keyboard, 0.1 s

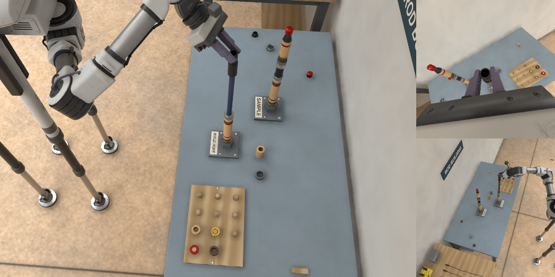R 65 775 693, 68 67 -30, -41 1 -91, 21. Base. Camera 1267, 0 87 49, 100 0 0

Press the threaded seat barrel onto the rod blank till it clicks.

> f17 x21
